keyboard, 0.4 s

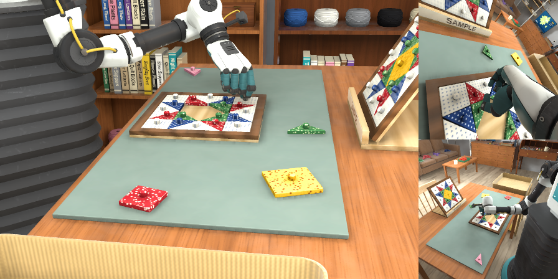R 57 363 1099, 0 100 0, 60 0 -80, 10, tips 17 29 106, 18 64 108, 6 43 73, -10 40 65, -21 39 58. Base. Camera 414, -1 39 92, 100 3 0

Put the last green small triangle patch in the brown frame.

> d79 s64 q21 index 0 1 0 ring 0 0 1
